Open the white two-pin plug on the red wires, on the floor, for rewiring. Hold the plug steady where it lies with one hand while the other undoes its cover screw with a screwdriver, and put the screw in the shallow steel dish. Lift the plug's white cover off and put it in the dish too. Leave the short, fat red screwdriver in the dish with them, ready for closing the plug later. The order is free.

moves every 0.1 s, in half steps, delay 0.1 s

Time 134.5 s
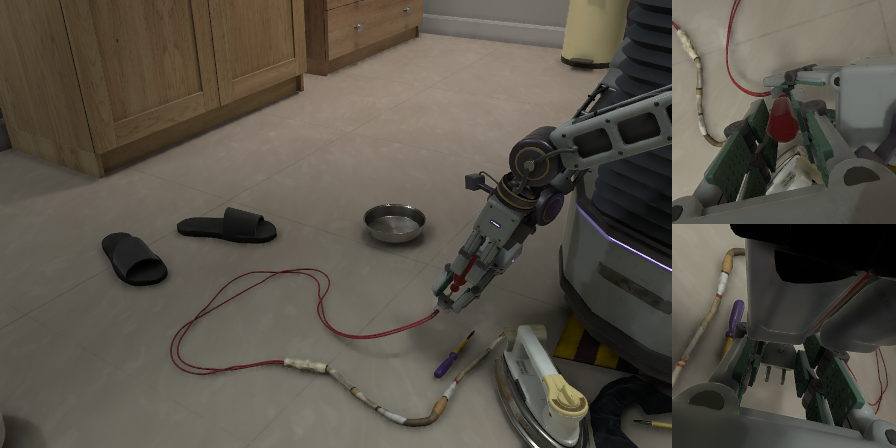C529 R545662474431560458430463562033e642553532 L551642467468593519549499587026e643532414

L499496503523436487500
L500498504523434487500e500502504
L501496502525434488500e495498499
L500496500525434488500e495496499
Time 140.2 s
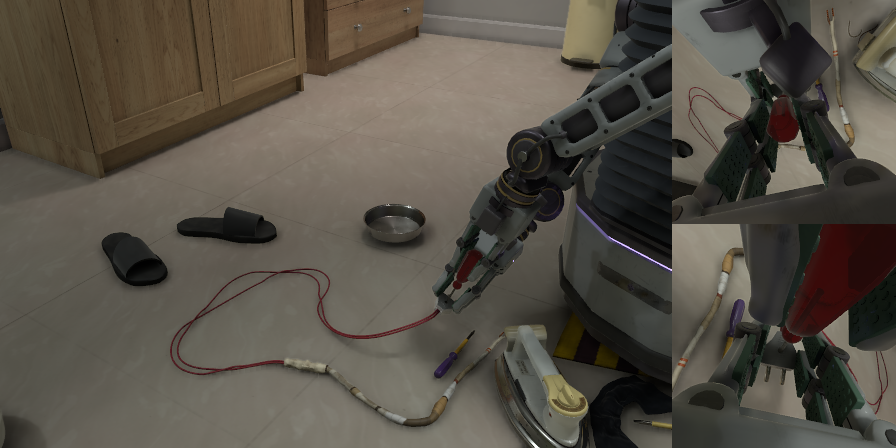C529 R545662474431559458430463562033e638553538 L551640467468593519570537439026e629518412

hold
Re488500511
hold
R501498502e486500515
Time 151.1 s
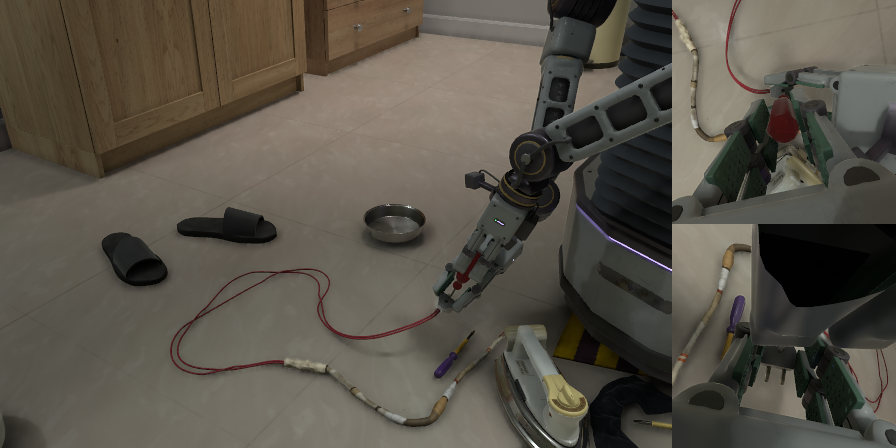C529 R545662474432560458430463562033e612549554 L552641468468593519553501585025e634523411

L502496499472580516500
L497496499472580516500e487484510
L499496498473580518500
L502496499473580518500
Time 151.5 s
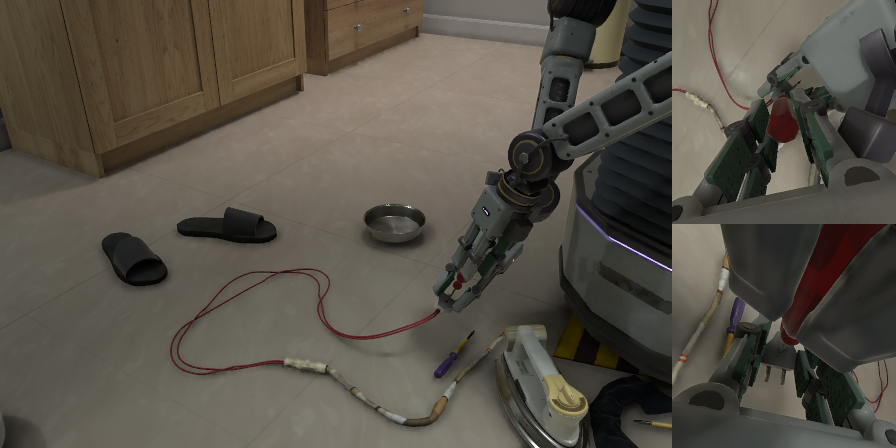C529 R545662474432560458430463562033e612549554 L552641468468593519590523538025e631520412

L501496497473580518500
L498494501472580516500e489486513
L498496501472580516500
L501496502475574517500
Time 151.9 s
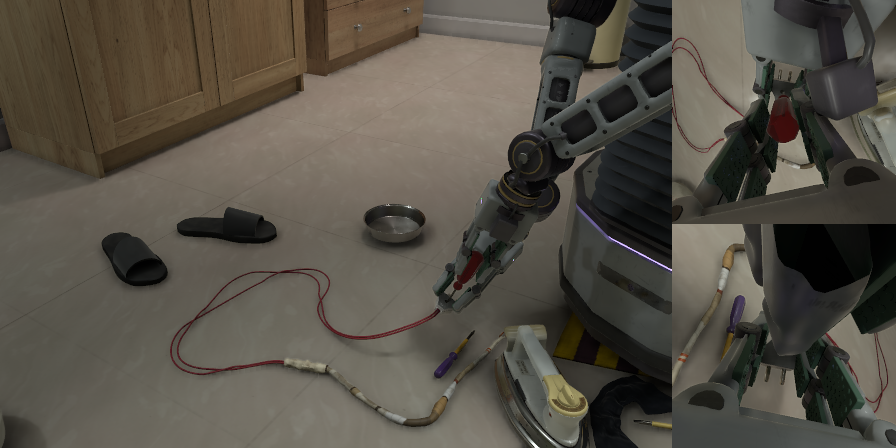C529 R545662474432560458430463562033e612549554 L551641468468593519590536475025e629517413

L504498502480558514500e503506501
L501498502487540510500e510516501
L501500502493518504500
L500500500e511514503
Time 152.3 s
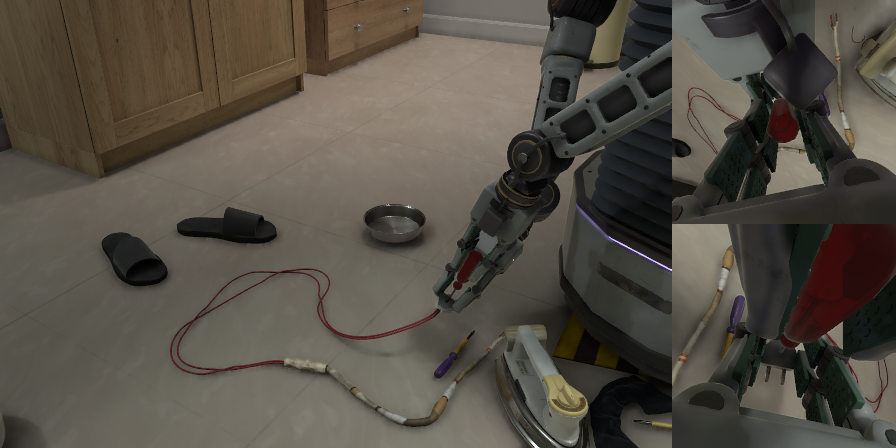C529 R545662474432560458430463562033e612549554 L551641468468593519572537441025e629518414

L499498503e510516501
L498498497e509512499
Le507508500
L498496497
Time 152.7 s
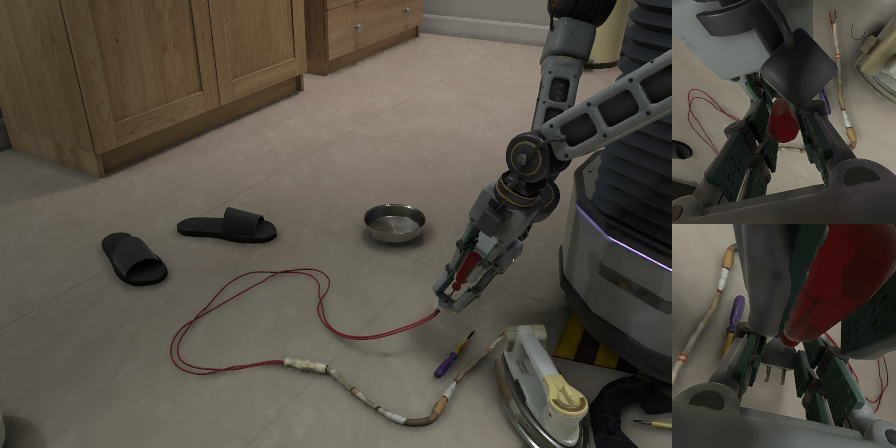C529 R545662474432560458430463562033e612549554 L551642468468593519570537439025e631520414

hold
L500496496
hold
L498496497
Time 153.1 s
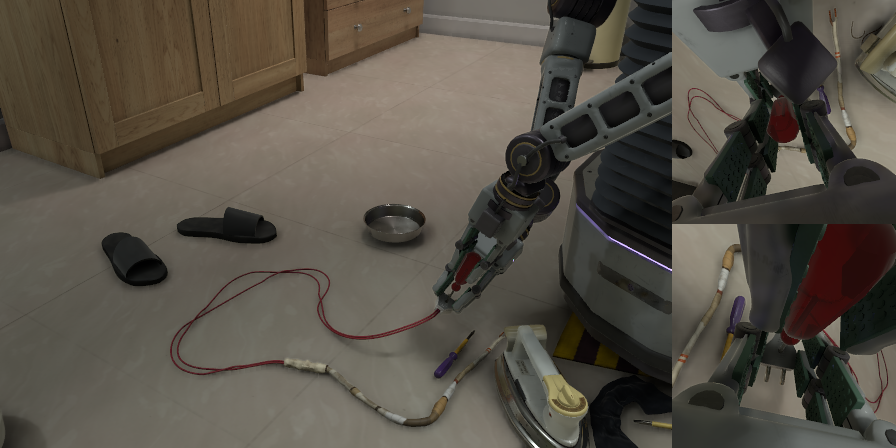C529 R545662474432560458430463562033e612549554 L551642468468593519570537439025e631521414

hold
L500498500
hold
L500498500
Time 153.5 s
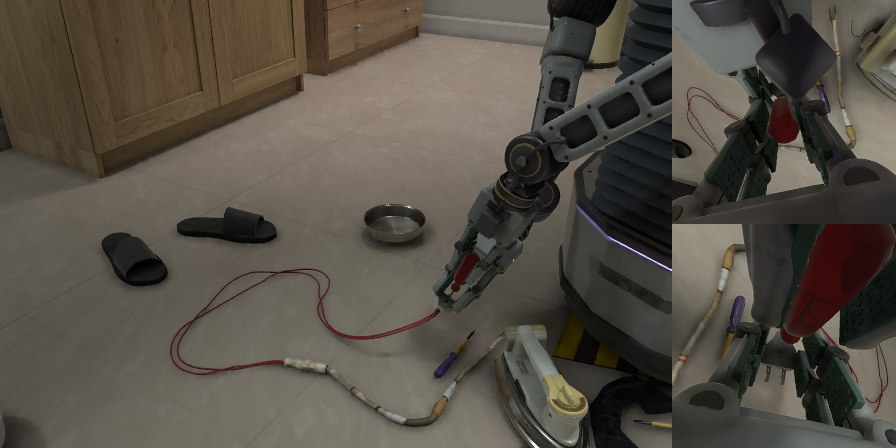C529 R545662474432560458430463562033e612549554 L550642467468593519570537439025e631521414

hold
hold
L502498499510468494500
L503498498523434487500
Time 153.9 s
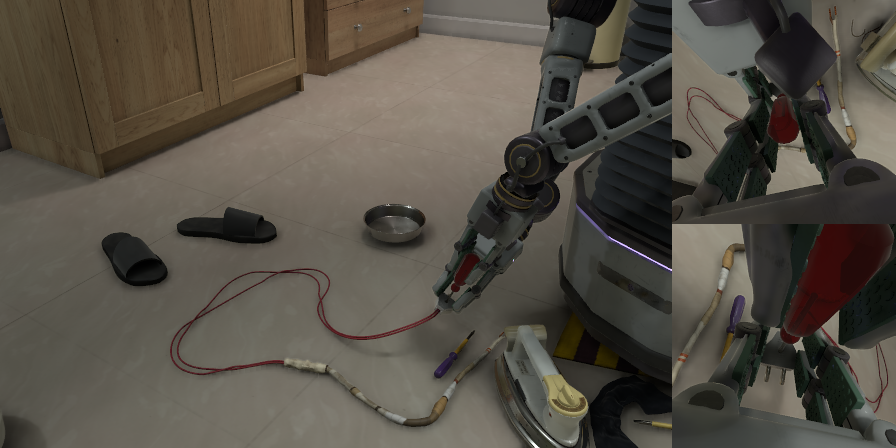C529 R545662474432560458430463562033e612549554 L550642467468593519570537439025e631521415

L503498498528422484500
L504498500528420484500
L503498501528420484500
L504496502528420484500
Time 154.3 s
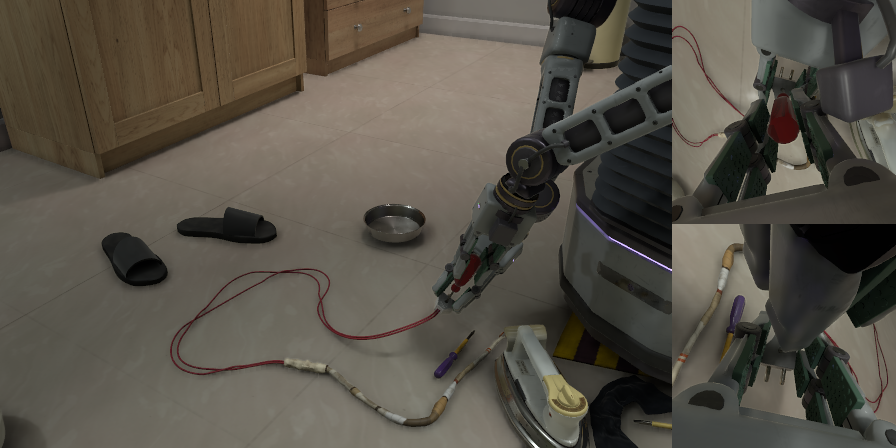C529 R545662474432560458430463561033e612549554 L551642467468593519594534491025e634524413

L503496501528420484500e512510500
L503498501529420486500
L504498502527420487500
L502496503526420485500
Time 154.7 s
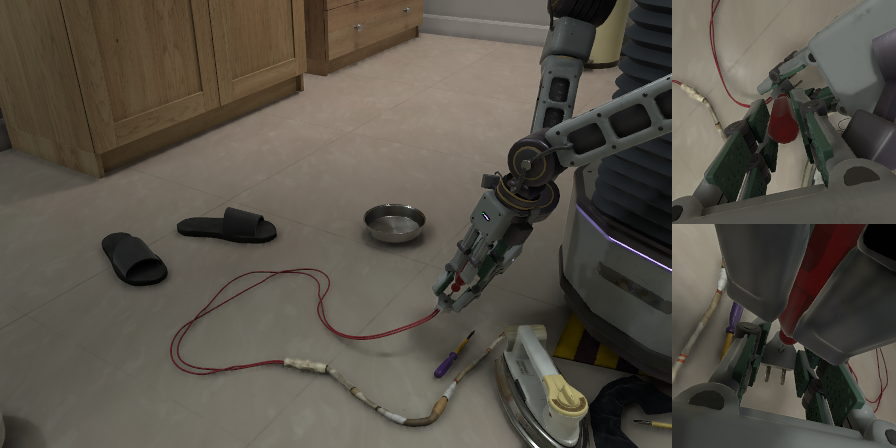C529 R545662474432560458430463562033e612549554 L552642467468593519584518552025e637526413

L500496504528418484500e511512507
L501496502530416483500
L500496500528422484500
L500496500526428485500
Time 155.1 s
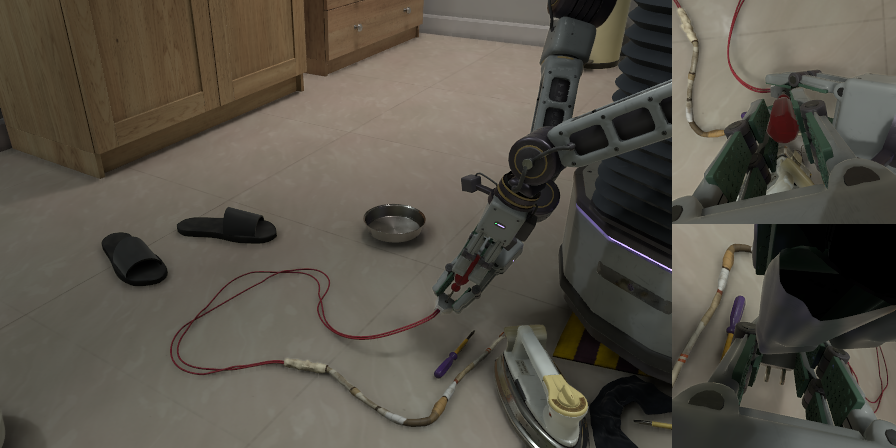C529 R545662474432560458430463561033e612549554 L552642468468593519532492594025e640530414

L501498502524432489500e508508507
L501498502524434489500e502502503
L499496503523434487500e498498504
L499496503523432487500e496498505
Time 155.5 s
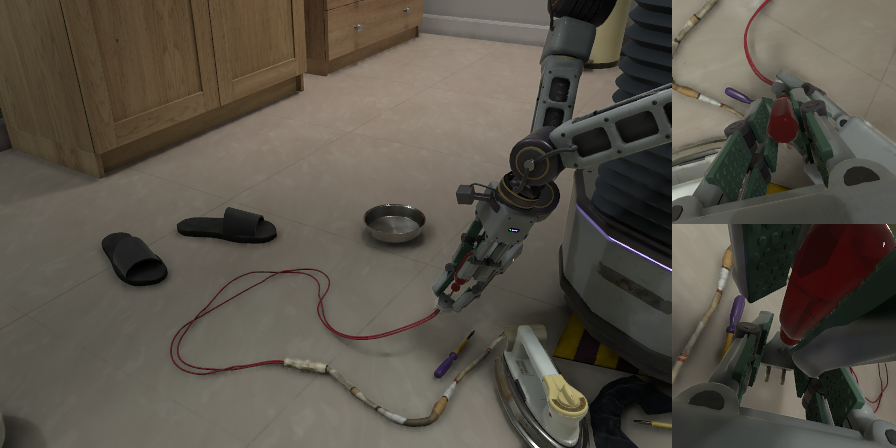C529 R545662474432560458430463561033e612549554 L552642468468593520481474595025e642531415

L499494503523434487500e496498505
L500496500525434488500e497498502
L498496501525434488500e495500503
L497496502517450490500
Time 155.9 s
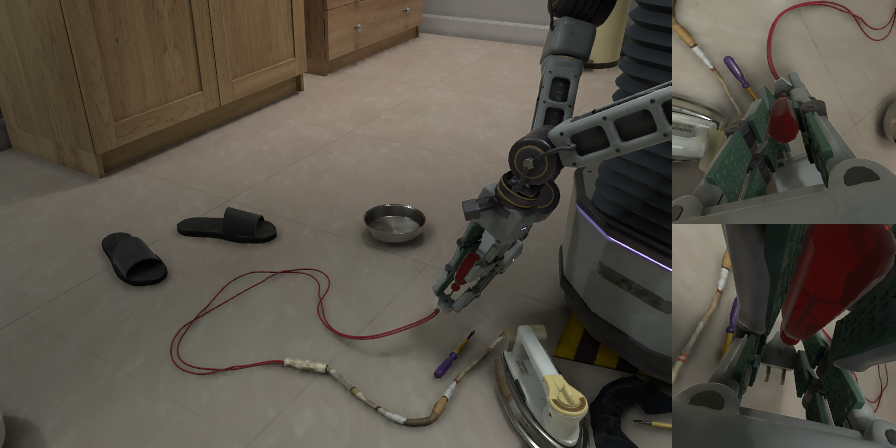C529 R545662474432560458430463562033e612548554 L552642469468593519436464568025e641531415

hold
hold
L501496502
L503492501
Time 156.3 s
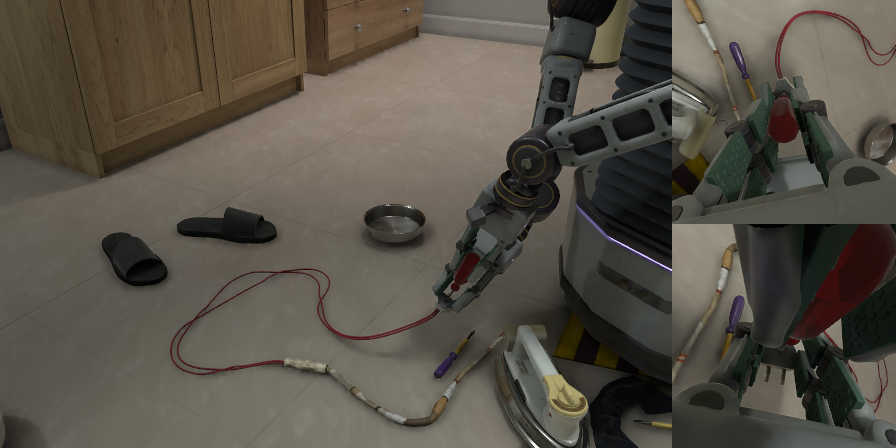C529 R545662474431560458430463562033e612549554 L551642469469593519425463555025e641531415

L503488501499502503500
L503488501496514505500e493494488
L503494498491532508500
L502496496481558511500
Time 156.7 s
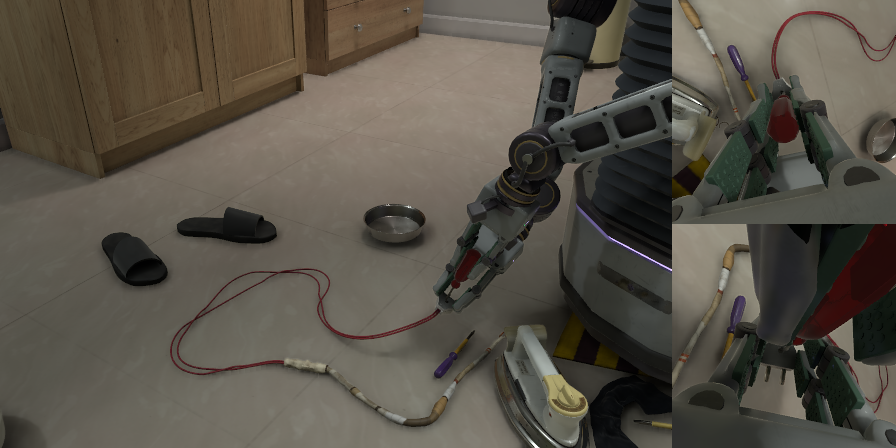C529 R546662474432560458430463562033e612549554 L552641469467593519430463561025e641530413

L503496498474576515500
L503496498471584519500e481482495
L504498500471584519500
L502496499470582517500
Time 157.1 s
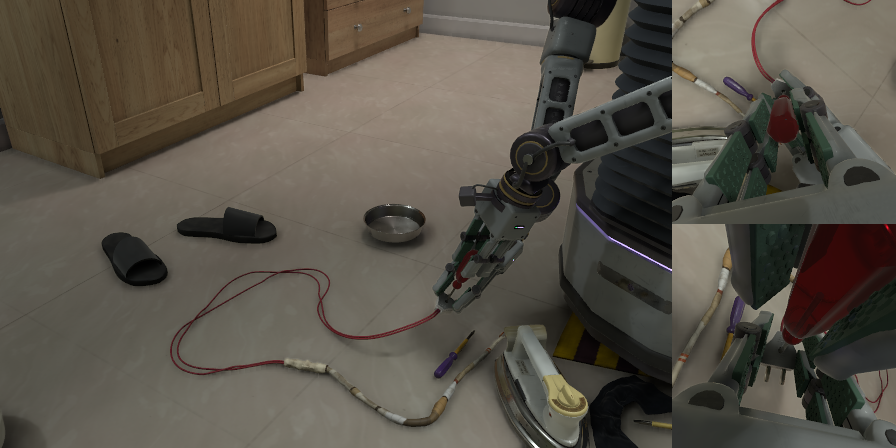C529 R545662474432560458430463562033e612549554 L552641468467593519479473594025e638527411

L503498498470582517500
L501498497472582516500
L499496498472582516500e481482504
L499494498472582516500
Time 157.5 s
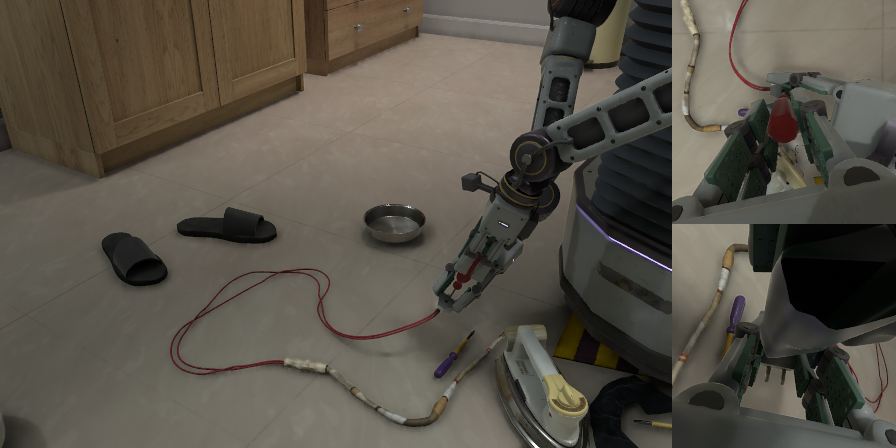C529 R545662474432560458430463562033e612549554 L552641468468593519540495592025e635524411

L502496496473580518500
L503498498473578518500
L501498497473580518500e487484510
L497494499472580516500
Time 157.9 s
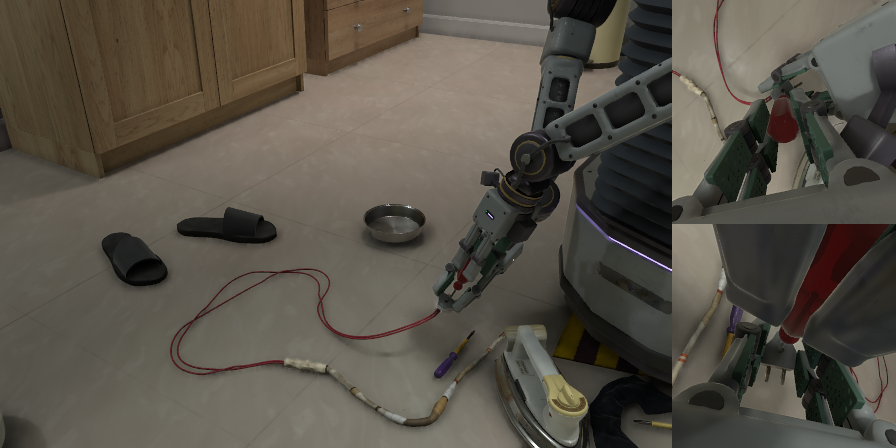C529 R545662474432560458430463562033e612549554 L552641468468593519583518552025e632521411

L497494499472580516500
L500496500472580516500
L501496497473578518500e489488504
L501496502473576518500
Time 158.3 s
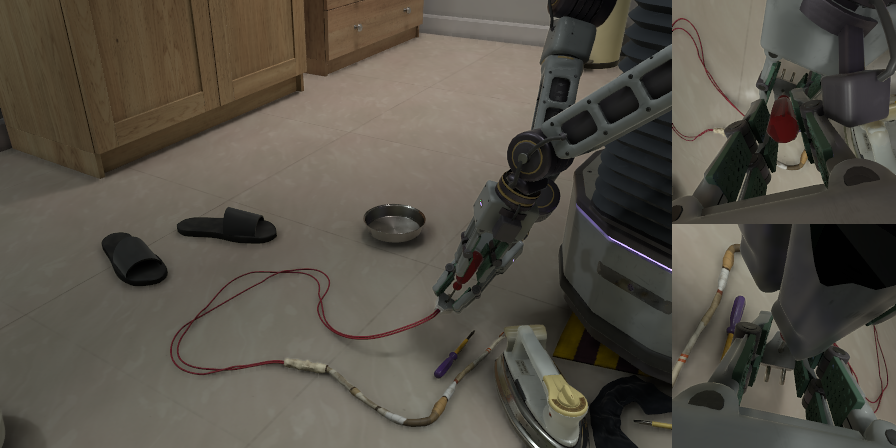C529 R545662474432560458430463562033e612549554 L551641467468593519594534491025e629518413

L500496500475574517500
L498496501479558512500e503506505
L496498498486540508500e513518502
L498500501493520504500
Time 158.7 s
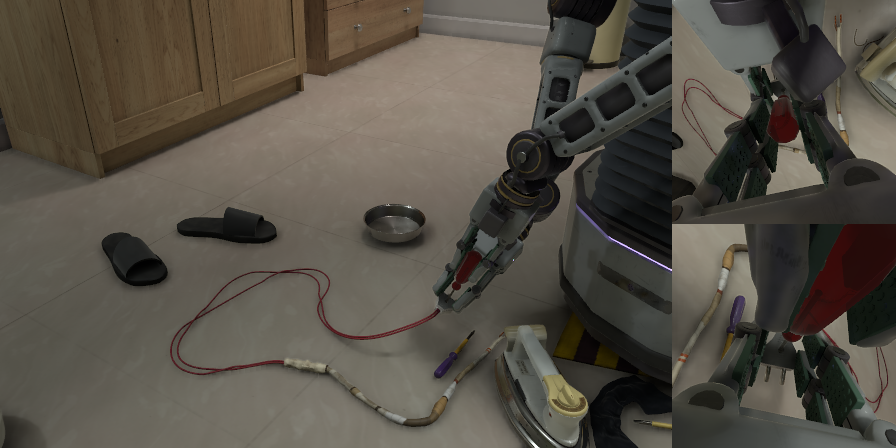C529 R545662474432560458430463562033e612549554 L551641468468593519574537444025e628517414

Le511514503
L500498500501502502500
L502498499
Le506512499
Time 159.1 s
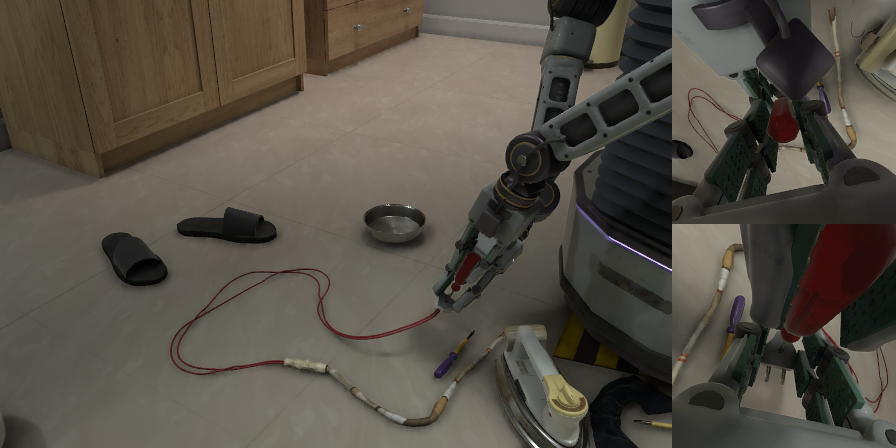C529 R545662474432560458430463562033e612549554 L551641467468593519570537439025e630520414

hold
L503498501
hold
L503498501
hold
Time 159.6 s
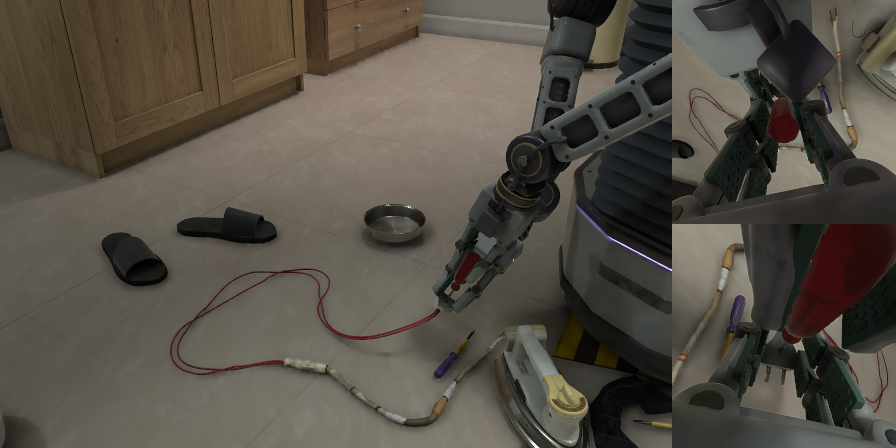C529 R545662474432560458430463562033e612549554 L551641468468593519570537439025e631521414

L502498499
L500498500
hold
hold
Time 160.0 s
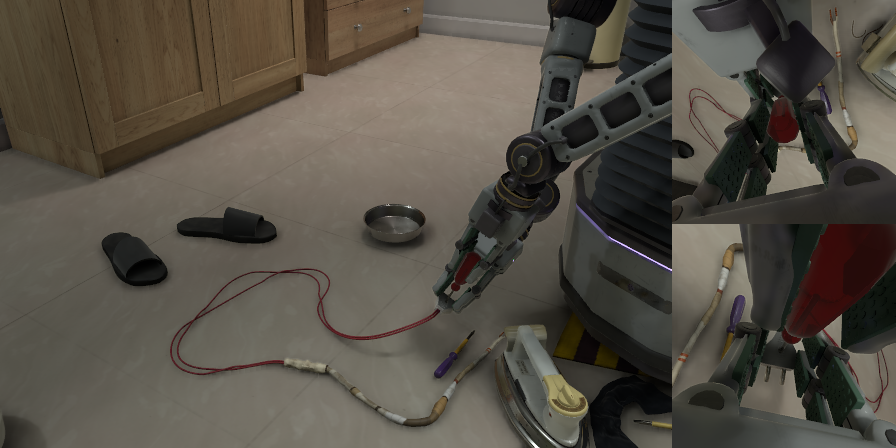C529 R545662474432560458430463562033e612549554 L551642468468593519570537439025e631521414

L502498499
hold
L503498501
hold
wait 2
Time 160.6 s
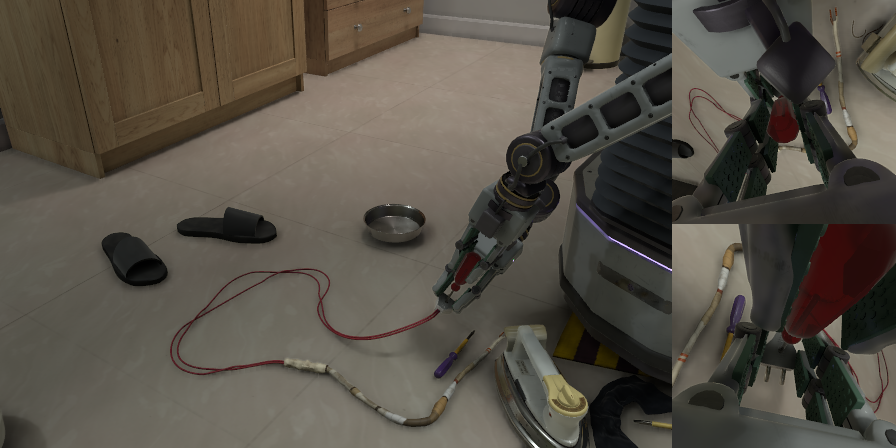C529 R545662474432560458430463562033e612549554 L551642468467593519570537439025e631521414

L504496500
hold
hold
hold
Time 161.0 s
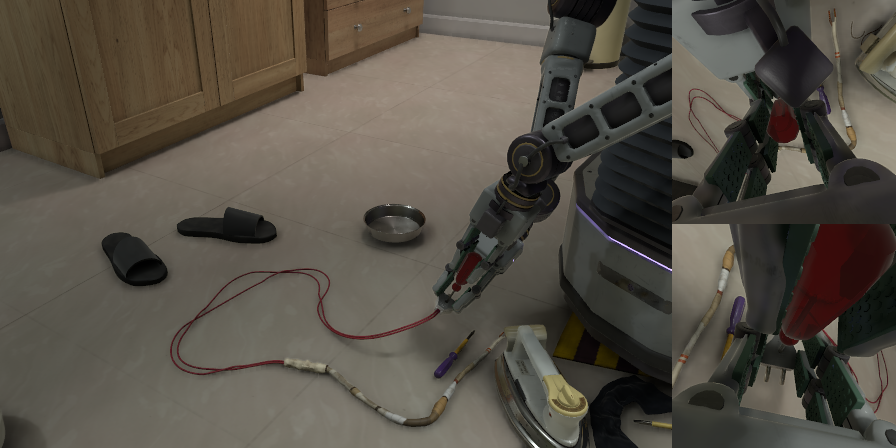C529 R545662474432560458430463562033e612549554 L551642468468593519570537439025e631521413

hold
hold
L500498500
hold
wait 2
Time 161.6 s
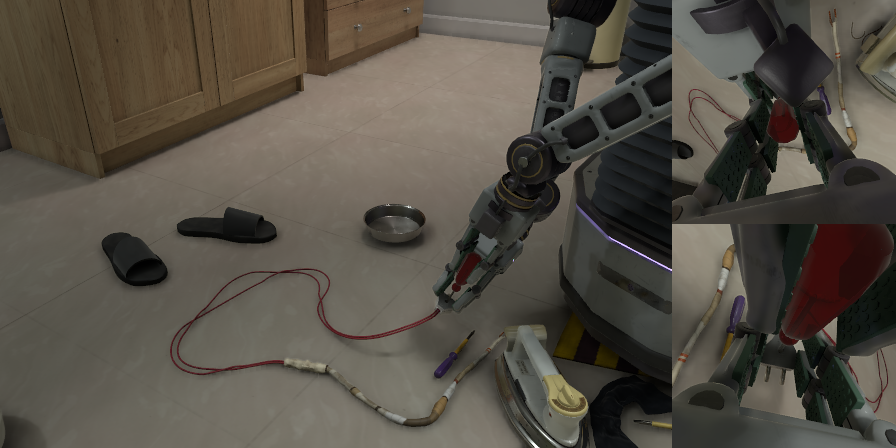C529 R545662474432560458430463562033e612549554 L551642468468593519570537439025e631521414

L503496501510466494500
L502496499522434485500
L502496499527422482500
L503496501528420484500
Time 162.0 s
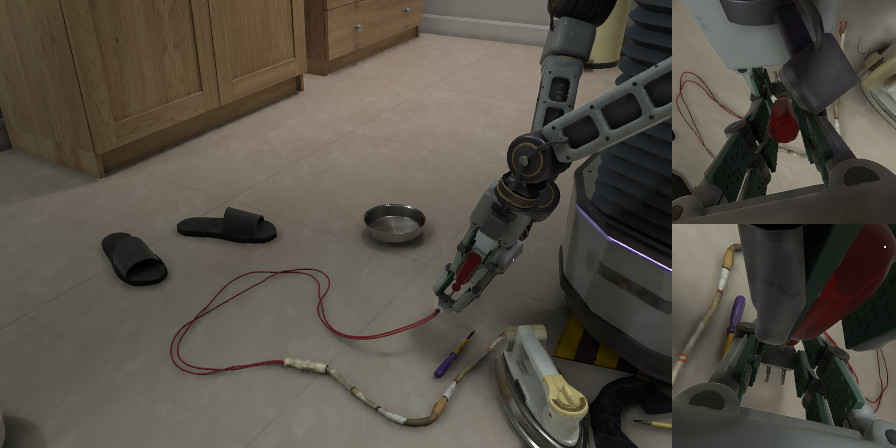C529 R545662474432560458430463561033e612549554 L551642468468593519584537460025e632522414

L503496501528420484500
L504496502528420484500
L504496502528420484500e512512500
L503496501530420483500
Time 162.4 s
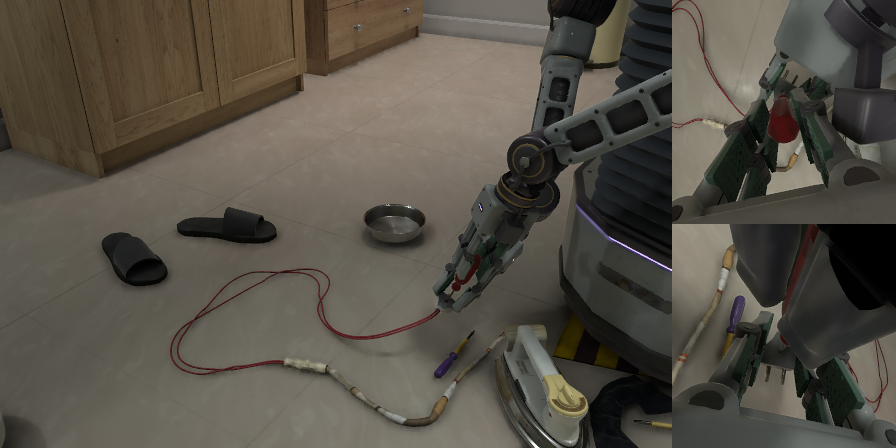C529 R545662474432560458430463562033e612549554 L551642468468593519593528522025e636526413

L501496502530418483500
L501496502530418483500
L501496502530418483500
L503496501531418485500e513512502
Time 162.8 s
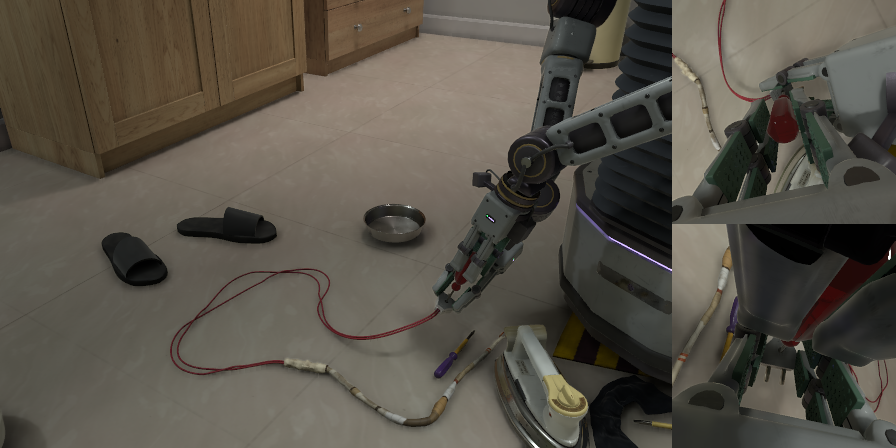C529 R545662474432560458430463562033e612549554 L552642468468593519564507576025e639529414

L503496501529422486500
L501494502526428485500
L499496503524432486500e505508509
L500494504523434487500e498500504
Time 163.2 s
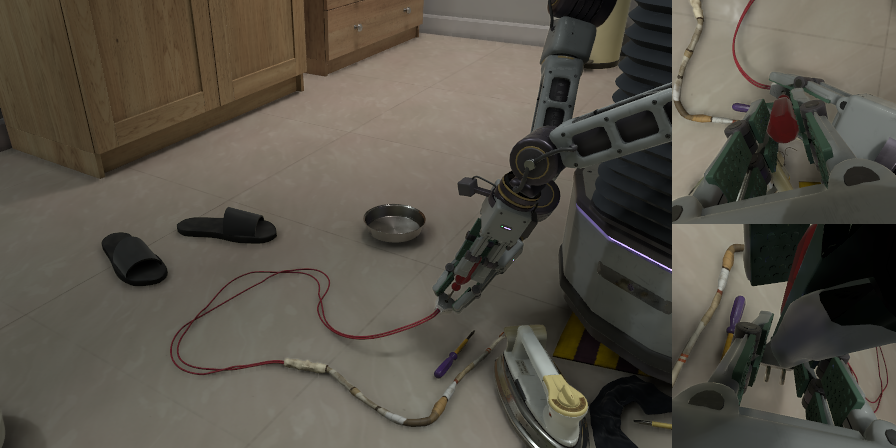C529 R545662474432560458430463561033e612549554 L552642469468593519511483598025e642531414

L498494501524434486500e497498499
L499494503524434486500e497498502
L500496500525434488500e497500499
L501494502524434489500
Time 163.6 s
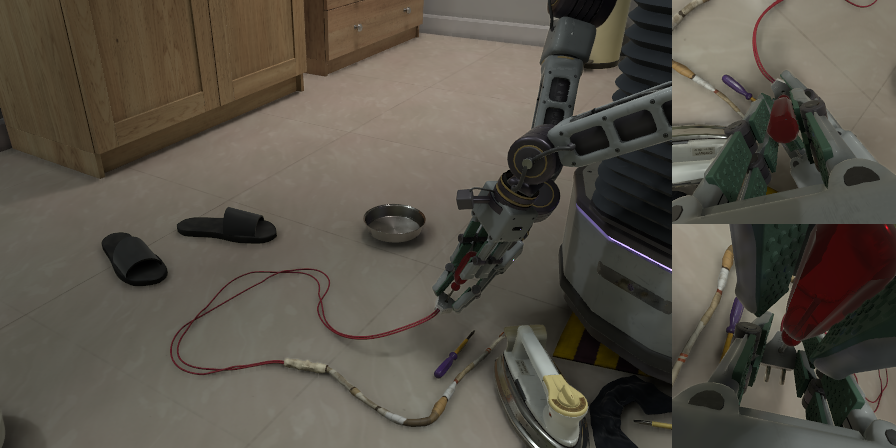C529 R545662474432560458430463562033e612549554 L552642469469593519461469587025e641531415

L499494503523434487500e499500503
L498492501517454490500
L502490499508482498500
L503490498499506503500
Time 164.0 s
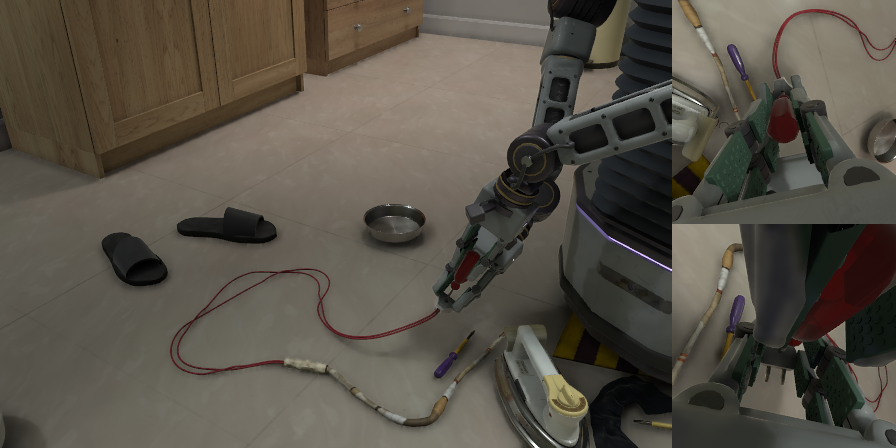C529 R545662474431560458430463562033e612549554 L551642469468593519427464558025e641531415

L504490500492526507500
L505494497484550512500e485488490
L504496500475572517500
L502496499470582517500
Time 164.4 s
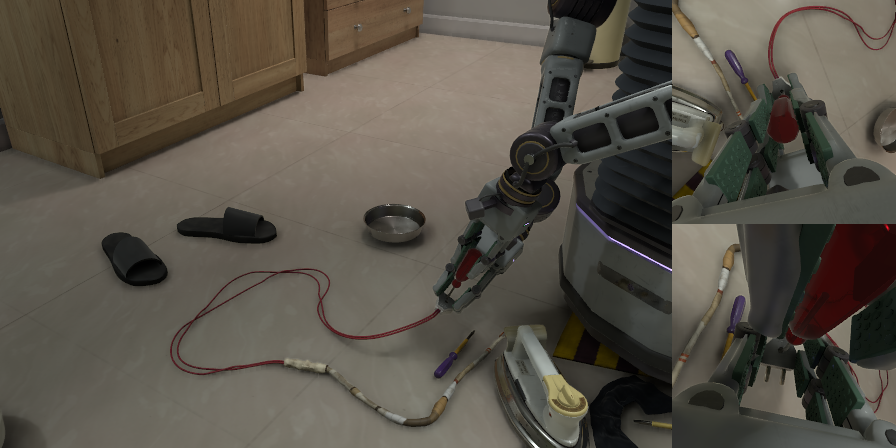C529 R545662474432560458430463562033e612549554 L552640469468593520439464571025e641530412

L502498499470582517500
L503498498470582517500e481482499
L502496499470582517500
L501496497472584516500
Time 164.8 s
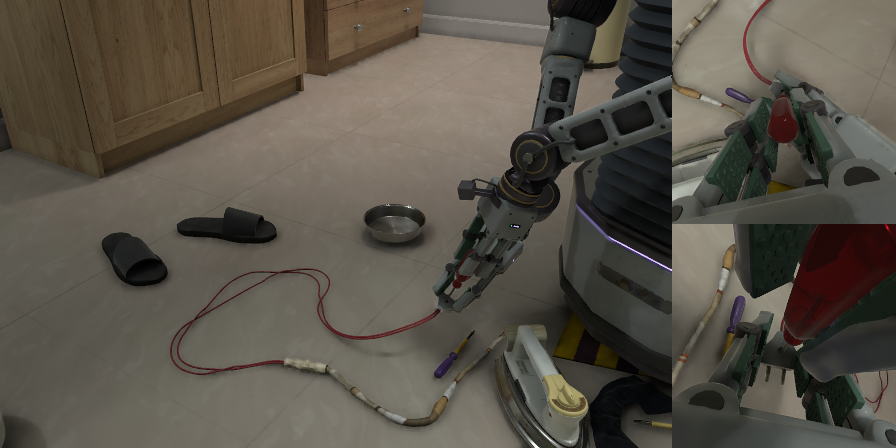C529 R545662474432560458430463562033e612549554 L552641469468593519497479598025e637526411

L502498496472584516500
L502498496471582519500e482482501
L502496499471582519500
L499494498472582516500
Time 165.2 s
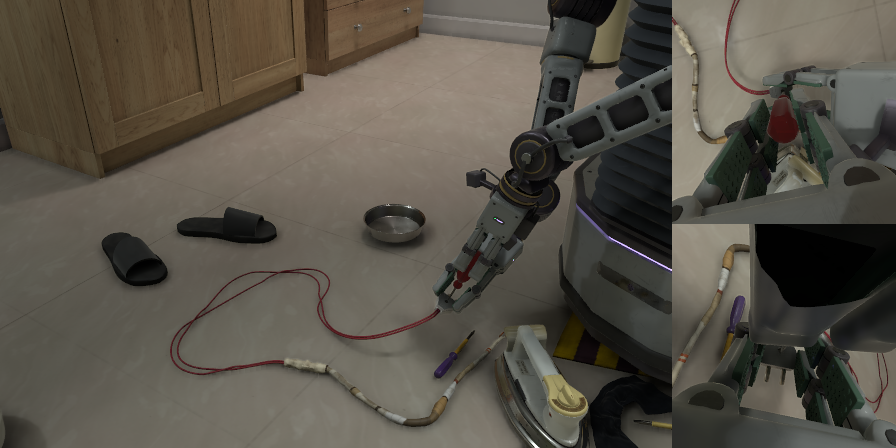C529 R545662474432560458430463562033e612549554 L552641468468593519556503583025e634523411

L501496497472580516500
L500496496473580518500e485488506
L500496500473580518500
L498494501472580516500
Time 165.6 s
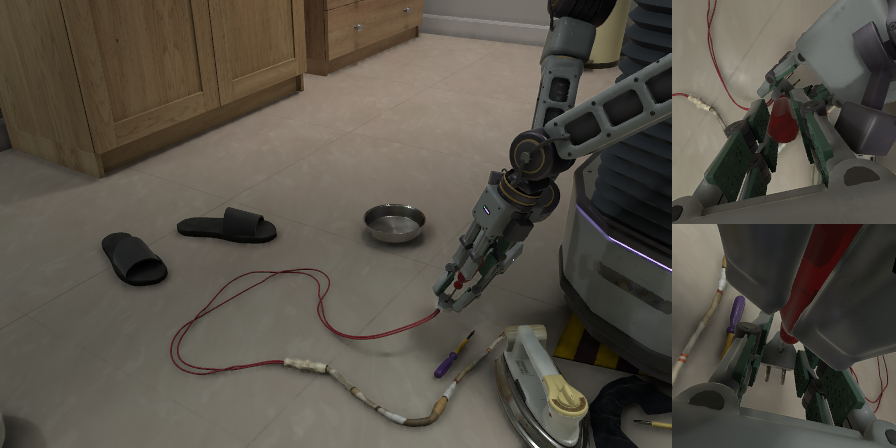C529 R545662474432560458430463562033e612549554 L552641468468593519591525533025e631520412

L500496500472580516500
L501498497473580518500e489488509
L499496498475576517500
L497494502477562513500e501502506
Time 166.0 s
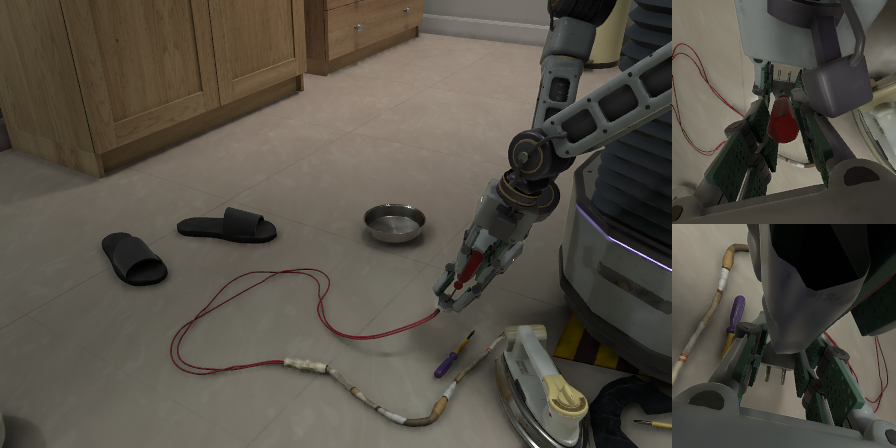C529 R545662474432560458430463562033e612549554 L552641467468593519588536471025e628517413

L498498501484544509500e511516503
L499502498494522506500
L498500497e510516501
L501498502e510514501
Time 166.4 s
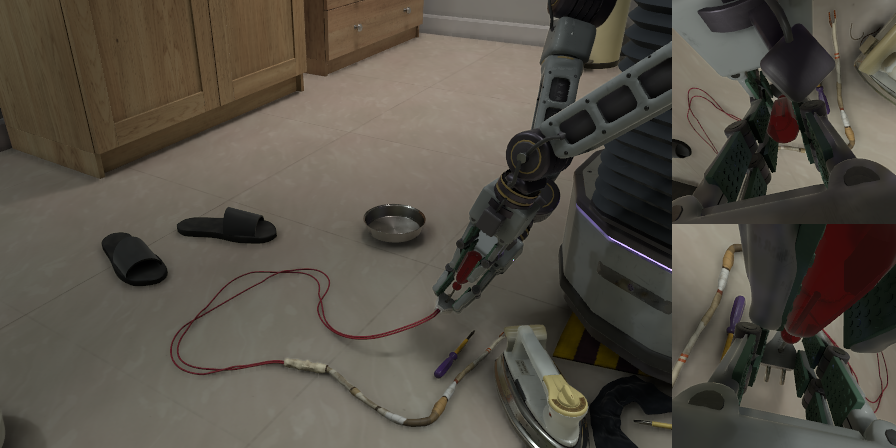C529 R545662474432560458430463562033e612549554 L551641467468593519570537439025e629518414

L502496503498500501500e510512501
L502496503e507510500
Le507508500
hold
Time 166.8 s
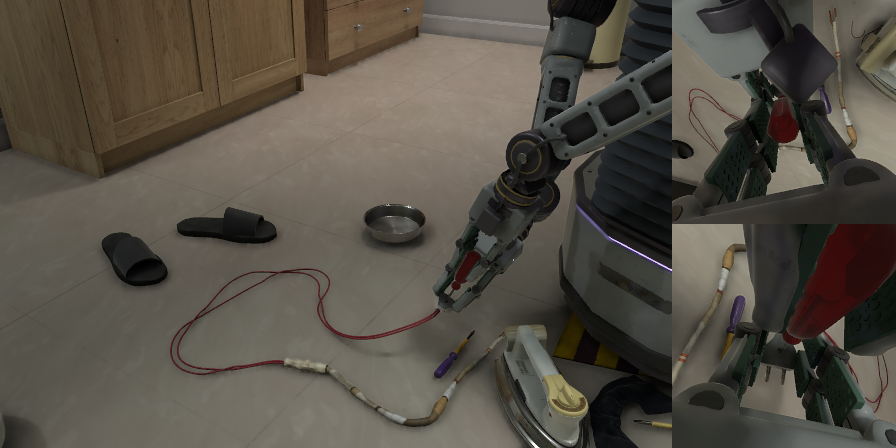C529 R545662474432560458430463562033e612549554 L551641468468593519570537439025e631520414

L503496501
hold
L500498500
hold
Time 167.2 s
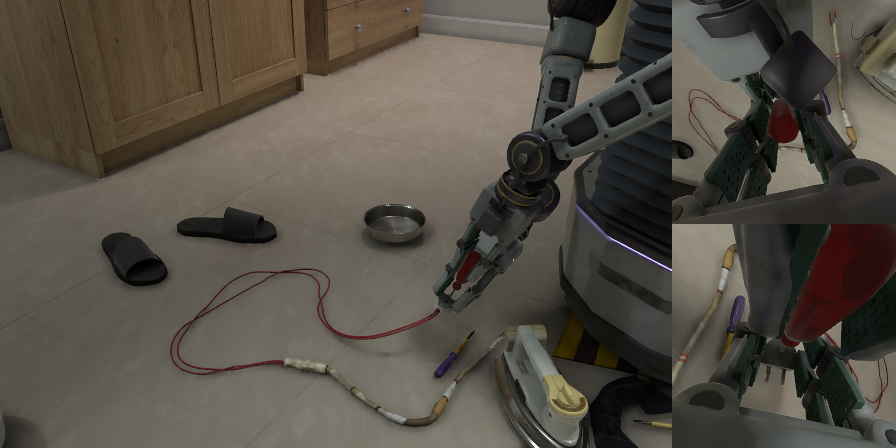C529 R545662474432560458430463562033e612549554 L551641468468593519570537439025e631521413

L499498498
hold
hold
hold
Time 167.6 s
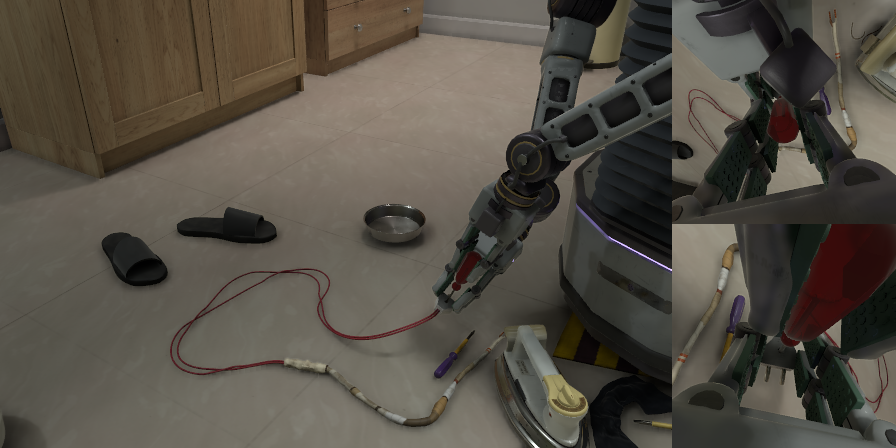C529 R545662474432560458430463562033e612549554 L551642468468593519570537439025e632521414

hold
L499496498
hold
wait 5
L499498498
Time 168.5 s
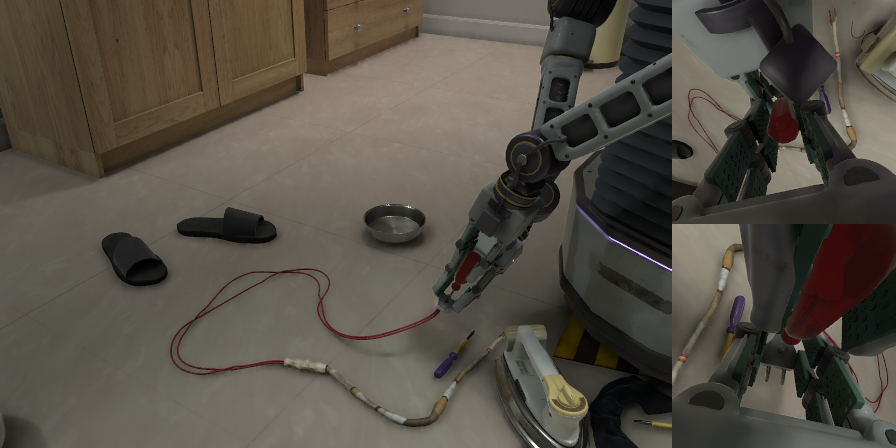C529 R545662474432560458430463562033e612549554 L551641468468593519570537439025e631521414

hold
hold
hold
L500496500
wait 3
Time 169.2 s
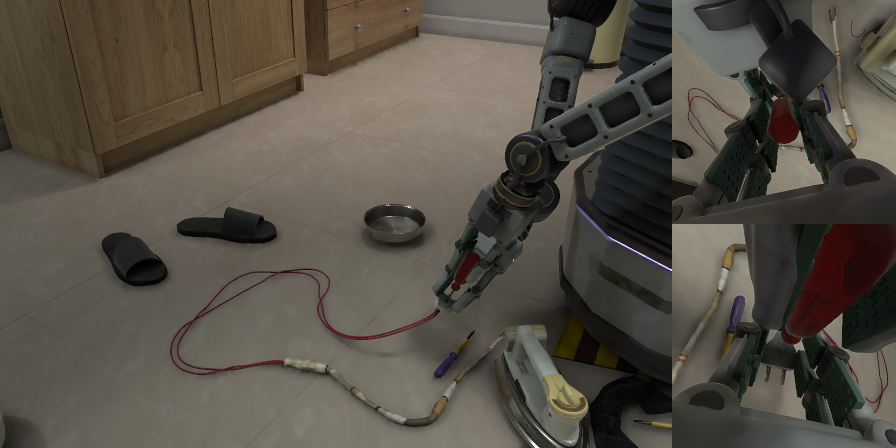C529 R545662474432560458430463562033e612549554 L550641468468593519570536439025e631521414

L501496497
hold
hold
L500496500
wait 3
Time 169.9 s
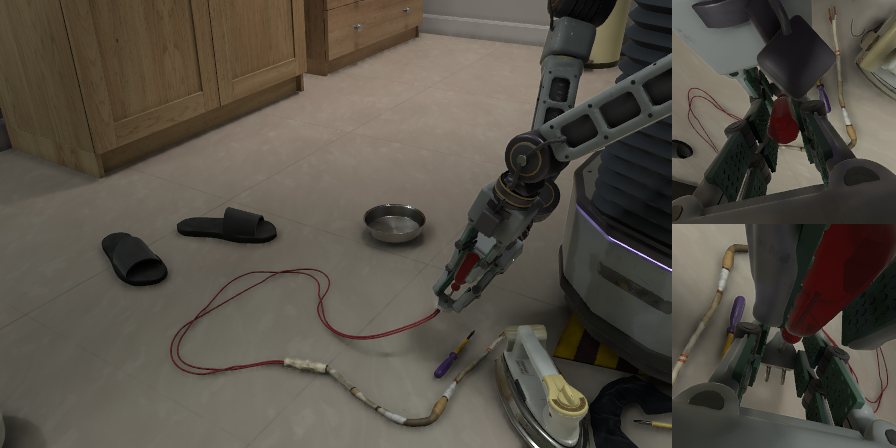C529 R545662474432560458430463562033e612549554 L550641467468593519570537439025e631521414

L499498498
hold
hold
hold
hold
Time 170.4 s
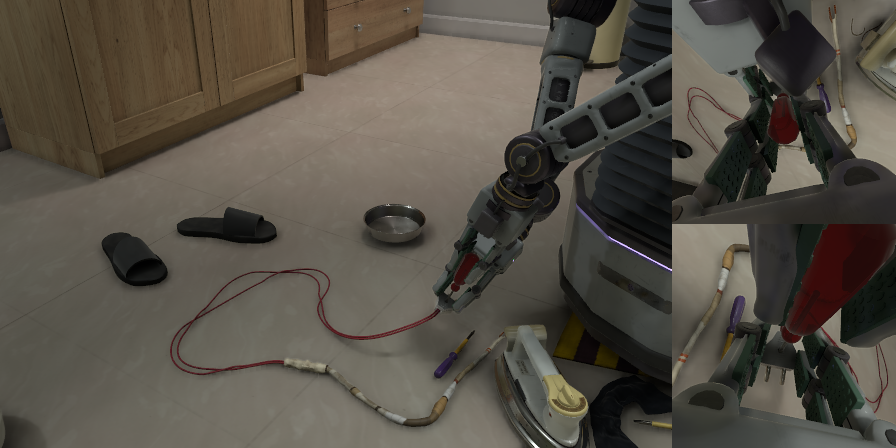C529 R545662474432560458430463562033e612549554 L550642467468593519570537439025e632521414

L501498502
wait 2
L502496499
hold
L503496501502494499500
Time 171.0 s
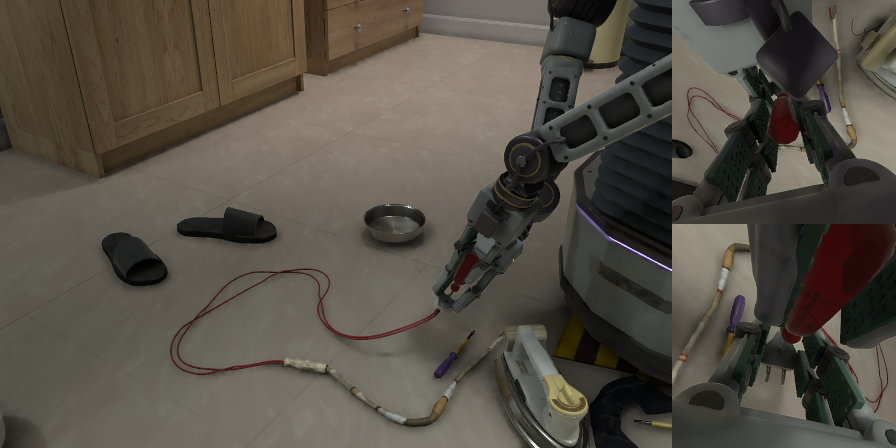C529 R545662474432560458430463562033e612549554 L550642467468593518570537439025e632521414

L502496499512466493500
L502498499523438487500
L502498499528424484500
L503496501528420484500
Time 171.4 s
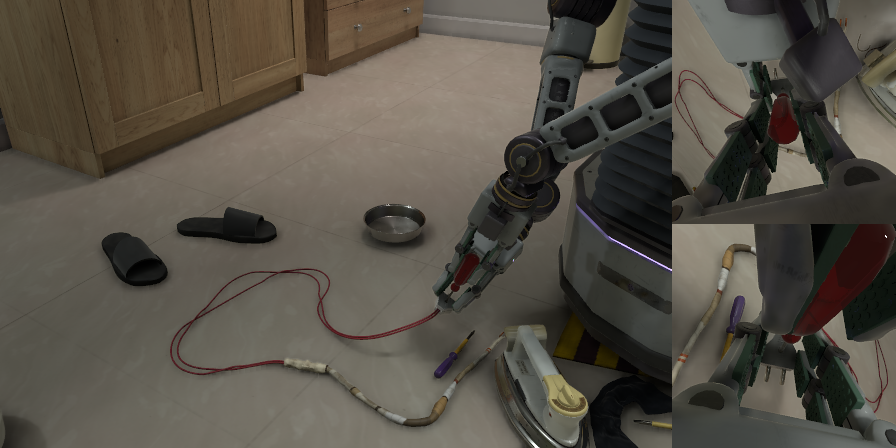C529 R545662474432560458430463562033e612549554 L550642467468593519584537460025e633522414

L503496498529420486500e509512495
L503496501529420486500
L500496500528420484500
L500496500528420484500
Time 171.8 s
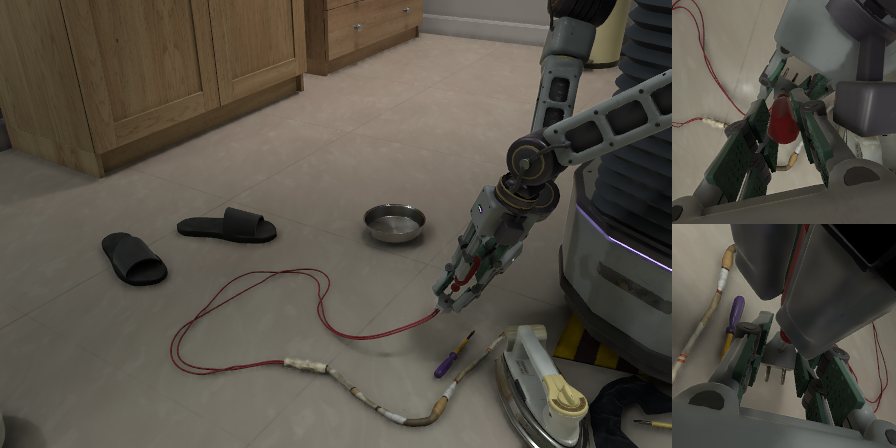C529 R545662474432560458430463562033e612549554 L551642467468593519594529515025e635525413

L502498499529418486500
L500496500528416484500e511512503
L501498502528416484500
L501496502528416484500
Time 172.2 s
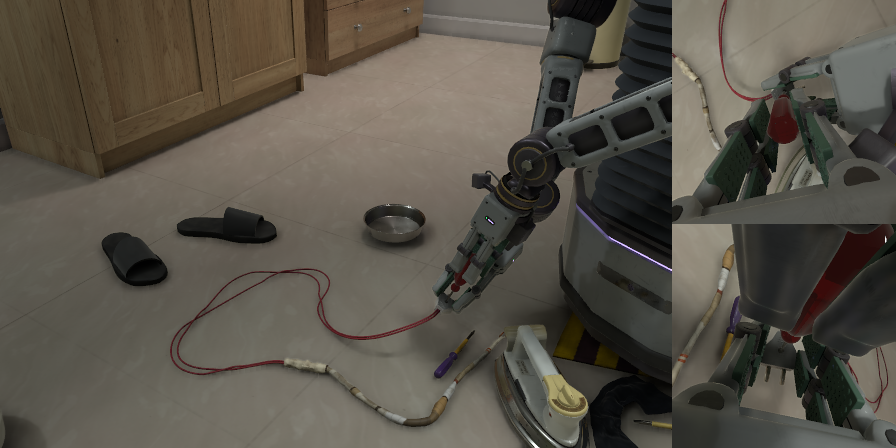C529 R545662474432560458430463561033e612549554 L551642467468593520570509571025e638528413

L502496499526422485500
L500496500524428486500
L501498502524432489500e506506506
L501496502522434490500
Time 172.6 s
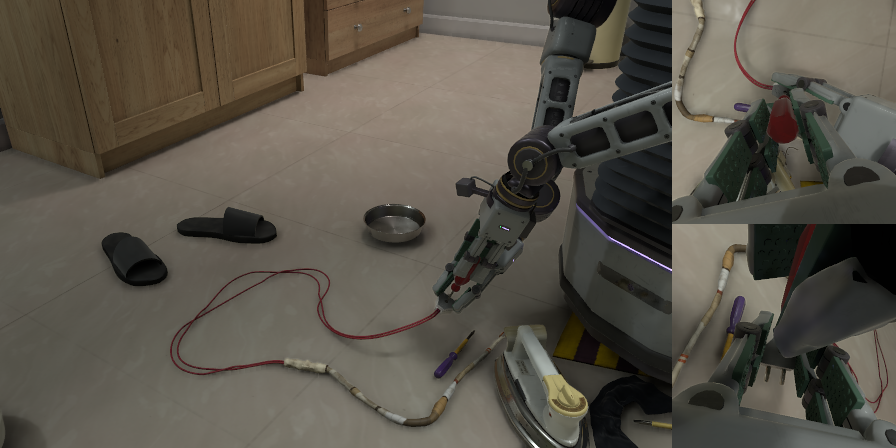C529 R545662474432560458430463562033e612549554 L551642468469593519511483598025e642531414

L500496500523434487500e499500503
L500496500524432486500e495498503
L498494501523432487500e497498502
L499496503523434487500e498498504
